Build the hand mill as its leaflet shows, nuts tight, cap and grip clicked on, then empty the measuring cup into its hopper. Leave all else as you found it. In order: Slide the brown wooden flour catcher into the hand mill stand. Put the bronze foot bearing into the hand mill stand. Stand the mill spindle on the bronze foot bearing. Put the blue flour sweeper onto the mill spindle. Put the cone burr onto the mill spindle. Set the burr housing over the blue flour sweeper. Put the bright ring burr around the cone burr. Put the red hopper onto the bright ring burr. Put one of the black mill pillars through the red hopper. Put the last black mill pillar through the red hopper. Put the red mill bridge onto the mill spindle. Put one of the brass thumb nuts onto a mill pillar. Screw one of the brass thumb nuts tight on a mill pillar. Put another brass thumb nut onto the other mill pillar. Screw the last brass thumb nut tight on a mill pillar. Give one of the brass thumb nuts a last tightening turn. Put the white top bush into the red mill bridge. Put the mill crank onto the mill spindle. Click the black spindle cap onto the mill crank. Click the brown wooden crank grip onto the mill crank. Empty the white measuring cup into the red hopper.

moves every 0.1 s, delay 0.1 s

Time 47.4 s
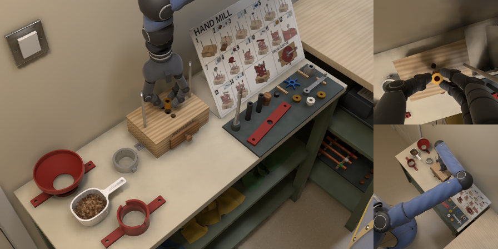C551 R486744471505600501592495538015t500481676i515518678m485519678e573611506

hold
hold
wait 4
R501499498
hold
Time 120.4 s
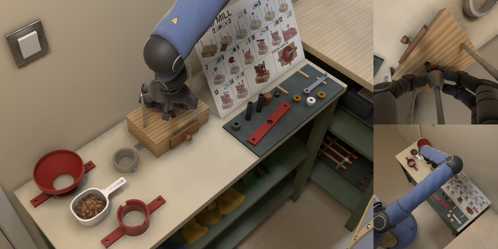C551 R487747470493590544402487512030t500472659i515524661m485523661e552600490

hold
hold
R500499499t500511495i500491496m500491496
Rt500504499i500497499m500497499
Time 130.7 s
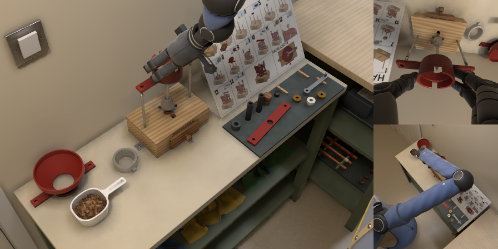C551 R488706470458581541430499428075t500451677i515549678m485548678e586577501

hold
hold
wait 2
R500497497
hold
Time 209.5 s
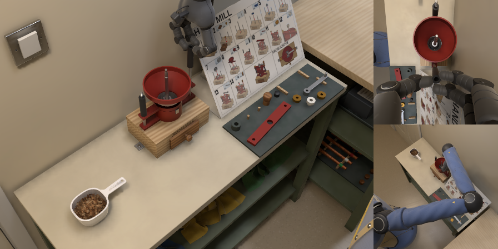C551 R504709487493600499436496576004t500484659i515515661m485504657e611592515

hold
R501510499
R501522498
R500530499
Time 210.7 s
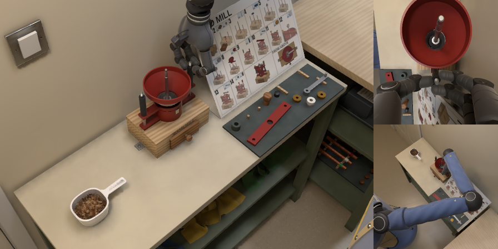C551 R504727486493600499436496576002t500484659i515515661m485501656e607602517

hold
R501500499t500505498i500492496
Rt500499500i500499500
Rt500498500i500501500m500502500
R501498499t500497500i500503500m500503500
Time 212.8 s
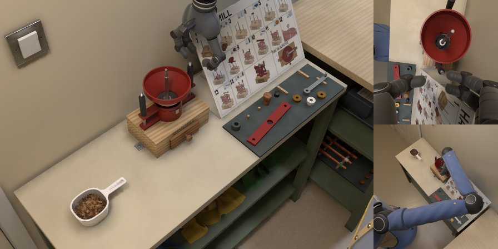C551 R509715484493600498424496565041t500468659i515531660m485532660e612596517

R518496489500469498500e508495500
R517502491500469498500e506498500
R517504492500469498500e505499500
R517507492501469498500e504500501
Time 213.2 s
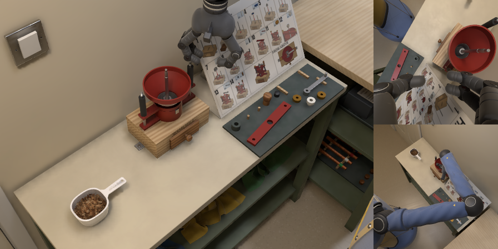C551 R517715479497600496403498524042t500467659i515532660m485532660e616592516

R517509493501469498500e503502502
R518512493501469498500e502503502
R518514494501469498500e502503502
R518517495501469499500e501504501
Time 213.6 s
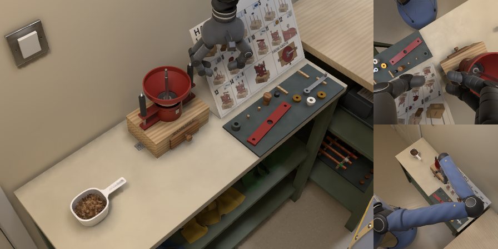C551 R524720477501600496403500477042t500467659i515532660m485532660e617592517

R517518495501469499500e503515505
R518519496501469499500e506524508
R518521496502469499500e504521507
R518521497502469499500e502513504
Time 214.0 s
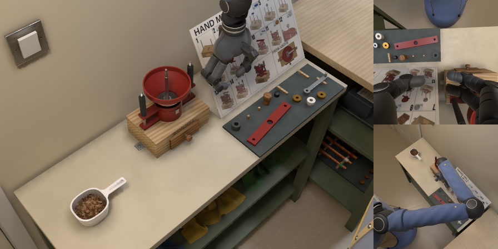C551 R532728476503600499424501435042t500467659i515532660m485532660e619597518

R517521496502469499500e502509503
R518523496502469500500e508521506
R519523497501469500500e514531509
R519523498501470500500e513525507
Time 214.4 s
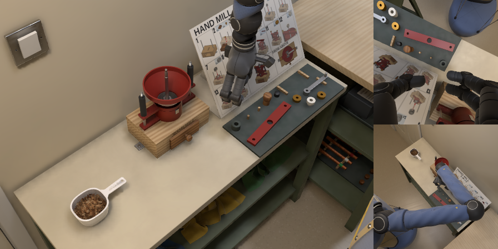C551 R540739474503600503462504408042t500467659i515532660m485532660e620603520

R518523498502469500500e512519506
R518522496502469500500e516528507
R518520496502469501500e522529507
R519519498501469501500e521521504
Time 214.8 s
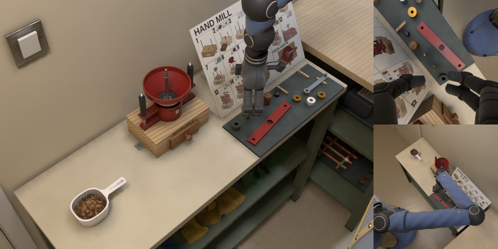C551 R547749474501600505507505400042t500467659i515532660m485532660e625614523

R519519497501469501500e524523504
R518517497501470501500e531528505
R519515497501470501500
R519513497501471502500
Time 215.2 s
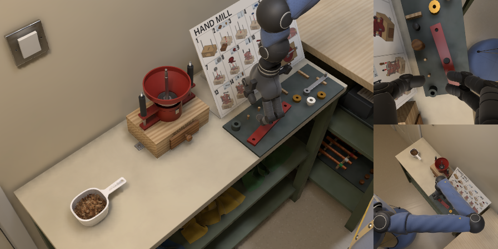C551 R555757473497600506551507414042t500467659i515532660m485532660e634624525

R519512496501474502500e532519500
R518508495501483501500e531521500
R515505496500491500500e525517500
R508501498
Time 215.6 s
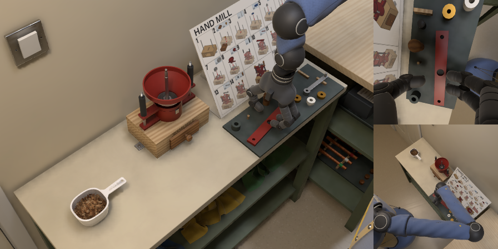C551 R563762472493600506575509435042t500467659i515532660m485532660e646631525

R504501498
hold
hold
hold
R501505499
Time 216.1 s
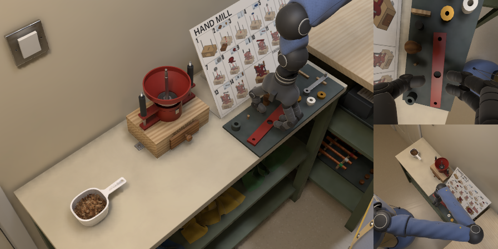C551 R564763472493600505576508436042t500467659i515532660m485532660e649633525

R502512499
R502514498
R501511498
R501506498
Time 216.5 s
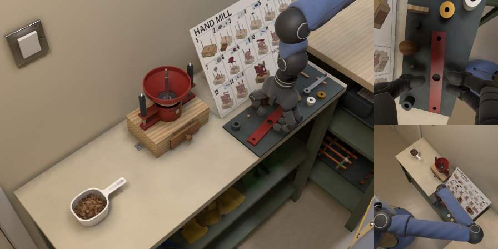C551 R565767472494600505576508436042t500467659i515532660m485532660e649635525

R500501499
hold
hold
hold
R500499499501500500500
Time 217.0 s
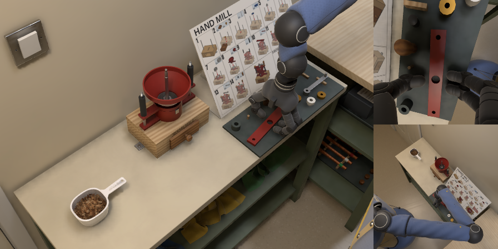C551 R565769472493600505576508436042t500467659i515532660m485532660e649636525

hold
hold
hold
R501500498
R500501499
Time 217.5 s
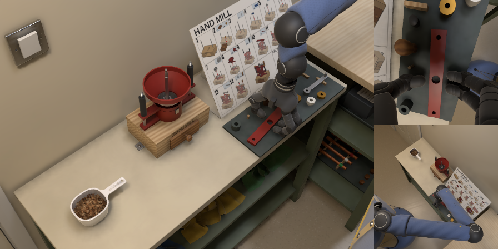C551 R565769472493600506576509436042t500467659i515532660m485532660e648636525

R500501499
hold
R501500499
R500501499
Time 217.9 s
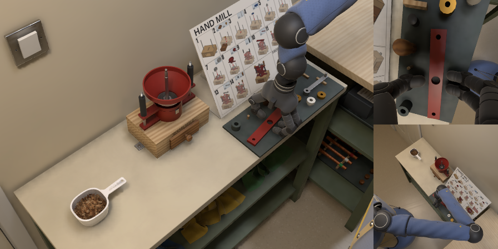C551 R565770472493600506576509436042t500467659i515532660m485532660e648637525

R500498499
R500498499
hold
hold
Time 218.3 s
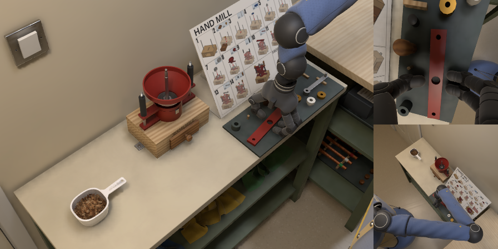C551 R565770472494600506576509436042t500467659i515531660m485532660e648637525

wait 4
R501500498
hold
R500498499
hold
R500499499
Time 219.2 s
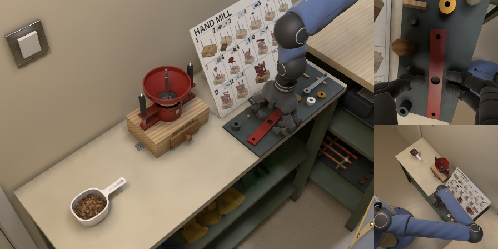C551 R565770472494600506576509436042t500467659i515531660m485531660e648637525

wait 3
Rt500503500i500498500m500499500
Rt500507500i500495500m500495500
Rt500506500
Ri500495500m500495500
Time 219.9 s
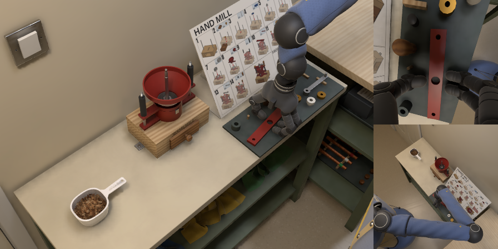C551 R565770472494600506576509436035t500472659i515528660m485529660e648637525

Rt500502500i500495500m500495500
Ri500495500m500495500
Rt500502500i500495500m500495500
R500499499t500503500i500501500m500501500
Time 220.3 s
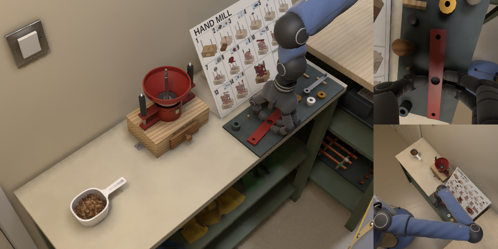C551 R565770472493600506576509436026t500474659i515523660m485523660e648637525

Rt500502498i500498499m500498499
Rt500506496i500494497m500494497
Rt500511494i500489495m500489495
Ri500489495
Rt500511495i500489496m500489496
Rt500512495
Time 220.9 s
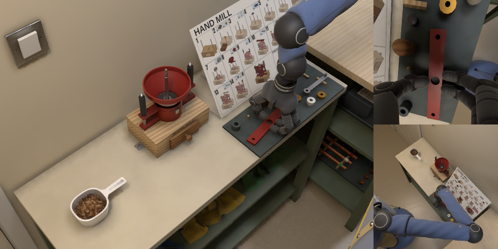C551 R565770472493600506576509436024t500476658i515522659m485522659e648637525

hold
hold
R500492499
R499481498
R489469498
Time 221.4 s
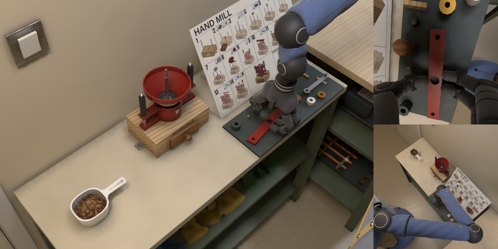C551 R565769472493600506576509436023t500476659i515521660m485521659e648637525

R476461497500501501500
R464459496501501501500e472478500
R459459496501502501500e464476499
R457458497501502501500e466476498
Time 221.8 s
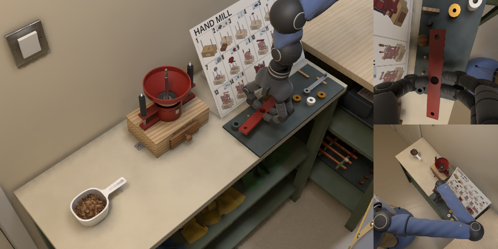C551 R556755471492599506576511435023t500475659i515521660m485521659e642630525

R458457496501502501500
R459459495502502501500
R458458496502502501500
R458459496501502501500e469477493
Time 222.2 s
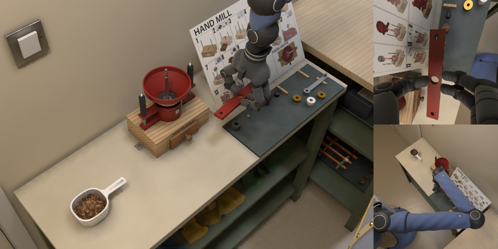C551 R538738471491599509573513433023t500475659i515521660m485521659e627619524

R457459496501502502500e470475491
R456461496502503502500
R455462496502503502500
R453465497502502502500
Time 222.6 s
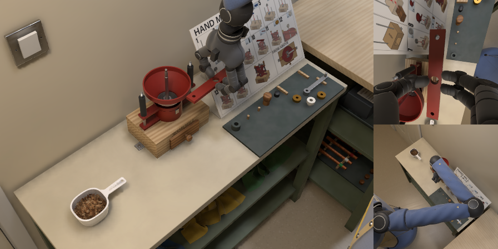C551 R519721470489599511571515431023t500475659i515521660m485521659e612608520

R452468498502502502500e467482487
R452474499502503502500t500513492m500491496e464471481
R453481500502503502500e466458476
R464492500e474470481
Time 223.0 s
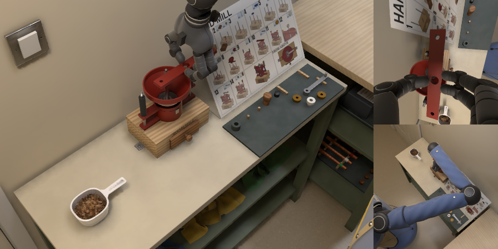C551 R498708470487598513567518428023t500475659i515521660m485521659e596598514

R479501501e485491491
R493505501
hold
hold
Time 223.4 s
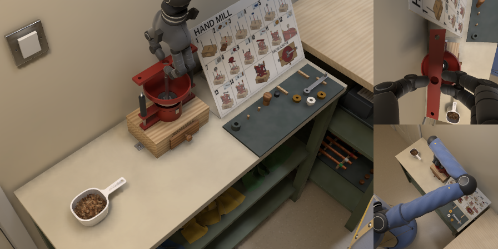C551 R487708470487598514566519428023t500476659i515521660m485521659e588590508

hold
hold
hold
R500499499
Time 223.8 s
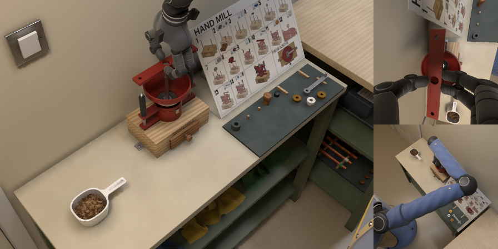C551 R487708470486598514566520428023t500476659i515521660m485521659e588590508

hold
hold
hold
R501507497501500501500
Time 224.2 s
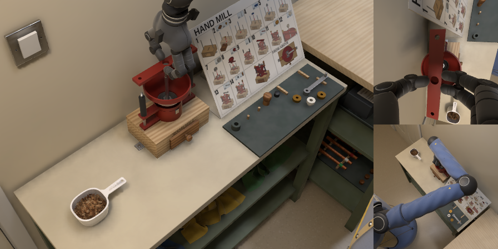C551 R487708471486598514566520428023t500476659i515521660m485521659e588590508

R501517497501501501500
R501520498501501500500
R500515499
R500507499
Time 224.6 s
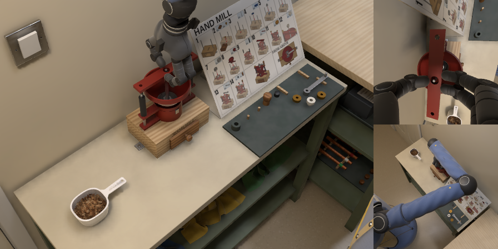C551 R487715470486598515566521427023t500476659i515521660m485521659e586593509

hold
hold
hold
hold
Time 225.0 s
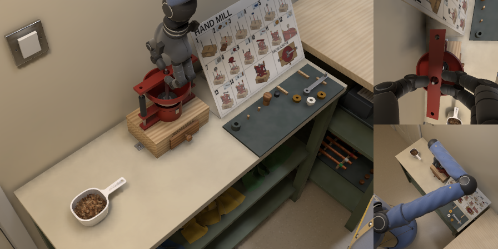C551 R487716470486598516566521428023t500476659i515521660m485521659e586595509

R501499499
R501500499
hold
R500500498
R500500498
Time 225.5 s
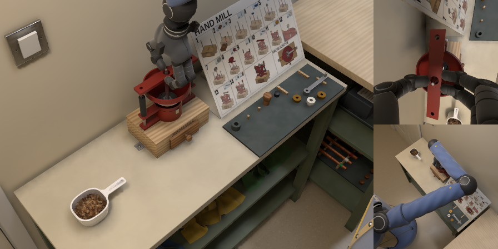C551 R487717470486598516566521428023t500476659i515521660m485521659e586595509

hold
R501499498
R501500498
R500500499
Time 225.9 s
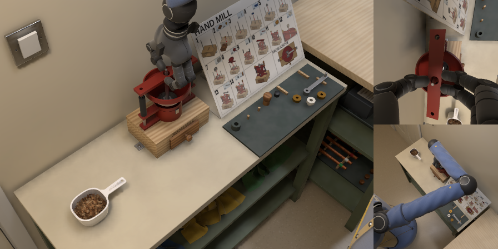C551 R487718470486598516566521428023t500476659i515521660m485521659e585596509

R500500499
hold
R501501499
R500503499
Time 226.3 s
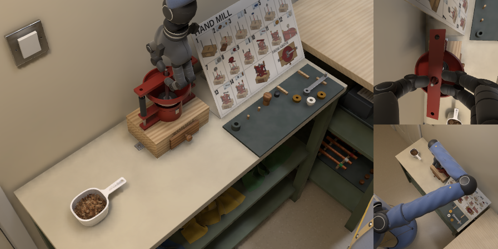C551 R487718470486598516566521428023t500476659i515521660m485521659e585596509

R500504499
R501502499
R501500499
R501498498
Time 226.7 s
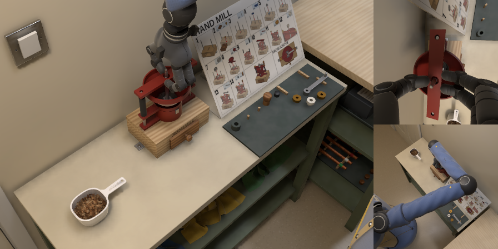C551 R487720470486598515566521428023t500476659i515521660m485521660e585597509

hold
R500498499
Rt500514491i500491496m500492497
hold
hold
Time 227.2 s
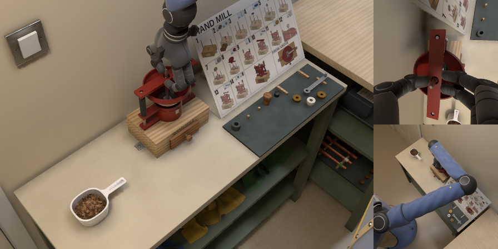C551 R487720470486598516566521428023t500476659i515521660m485521660e585597509

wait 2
R499499498
R500499498
R501498499
R503498500
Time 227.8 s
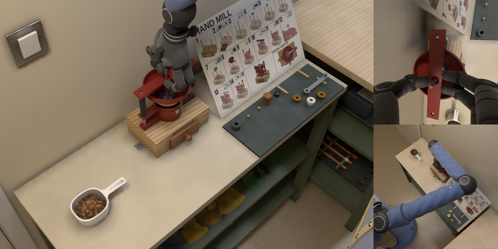C551 R487720470486598516566521428023t500476659i515521660m485521660e585597509

R503498500
hold
R501498500
R500498500
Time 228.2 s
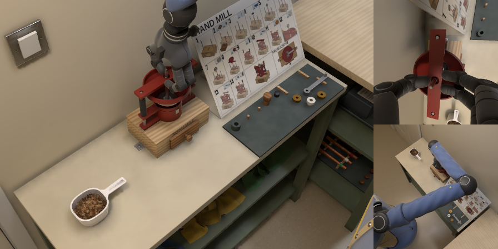C551 R487720470486598516566521428023t500476659i515521660m485521660e585597510

R499498499
hold
R501499499
R502499498
R503498498
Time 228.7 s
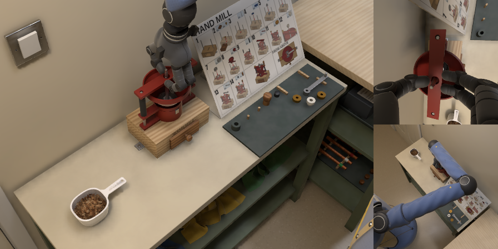C551 R487720470486598516566521428023t500476659i515521660m485521660e585597509

hold
R501498500
R500498501
R500498501
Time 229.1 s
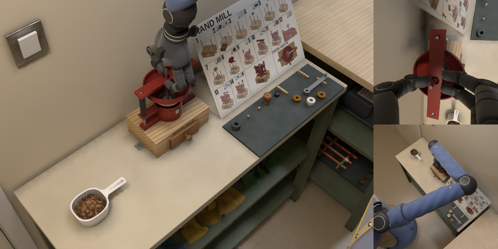C551 R487720470486598516566521428023t500476659i515521660m485521660e585597510

hold
R500499499
R501499498
R501498497
hold
R502498499
R502498501
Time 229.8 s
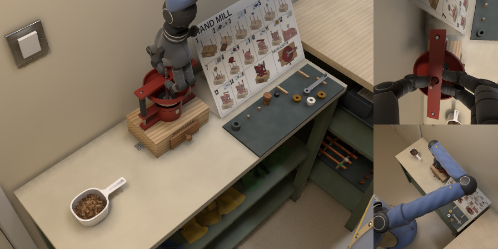C551 R487720470486598516566521428023t500476659i515521660m485521660e585598509

R502498502
R501499501
R501500499
R501498499
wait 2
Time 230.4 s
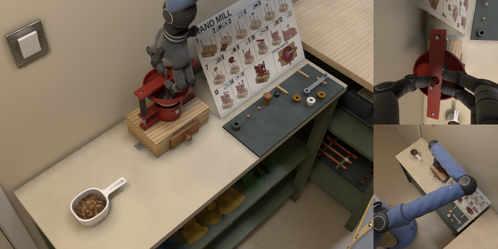C551 R487720470486598516566521428023t500476659i515521660m485521660e585598510

Rt500512492m500490496
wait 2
R501498499
R501499499
R500499499
R500500499
hold
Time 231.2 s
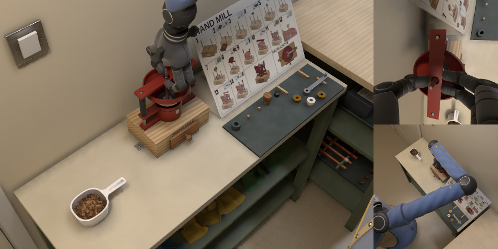C551 R487721470486598516566521428023t500476659i515521660m485521660e585598510

R500501499
hold
R500498499
R500498498
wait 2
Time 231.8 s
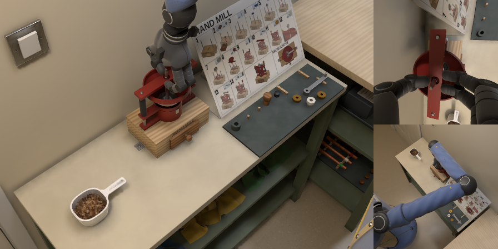C551 R487721470486598516566521428023t500476659i515521660m485521660e585598510

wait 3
R500499498
R500500498501500501500
hold
R500500498
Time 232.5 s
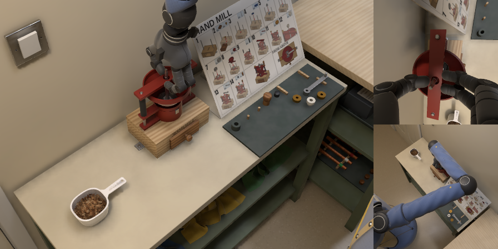C551 R487721470485598516566522428023t500476659i515521660m485521660e585598510

hold
R500501499
hold
R500498499
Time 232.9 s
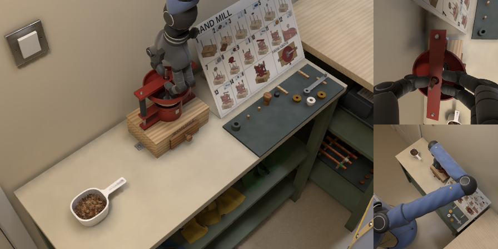C551 R487722470485598516566522428023t500476659i515521660m485521660e585599510

hold
hold
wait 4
R500499498500500499500
hold
